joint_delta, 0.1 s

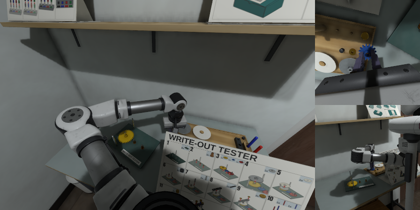R joints -62 100 89 125 81 85 101, 636 -5 969, 0 -1 -100, -29 96 -1, 20. Torso joints 670. Base. Camera 255 15 1473, 77 14 -63, 17 -98 0

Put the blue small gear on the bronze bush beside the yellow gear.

R424497493507499508570480 B500500500
